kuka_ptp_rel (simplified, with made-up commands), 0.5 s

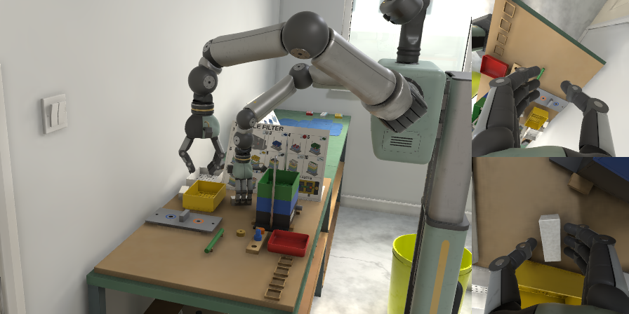R joints 91 21 -125 78 -57 7 32, 582 -176 49, 0 -1 -100, -45 89 -1, 44, tips 0 -32 145, 23 30 147, 0 30 147, -23 30 147. L joints 132 40 -138 93 -72 30 -20, 563 343 332, -1 1 -100, 90 44 -1, 34, tips 0 27 145, 23 -25 147, 0 -25 147, -23 -25 147. Torso joints 770. Base. Camera 151 1503 739, 25 -92 -29, -96 -28 4

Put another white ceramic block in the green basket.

R: PTP_REL {A1 -0.10, A2 -0.02, A3 -0.03, A4 -0.11, A5 0.08, A6 -0.02, A7 -0.07}
R: GRIP(28.0)
R: SET_thumb({thumb_x 0.0, thumb_y 14.6, thumb_z -2.7})
R: SET_index({index_x 0.0, index_y -9.5, index_z -1.1})
R: SET_middle({middle_x 0.0, middle_y -9.5, middle_z -1.1})
R: SET_ring({ring_x 0.0, ring_y -9.5, ring_z -1.1})
L: PTP_REL {A1 0.03, A2 0.02, A3 0.01, A4 0.05, A5 -0.01, A6 -0.01, A7 0.02}
L: GRIP(33.4)
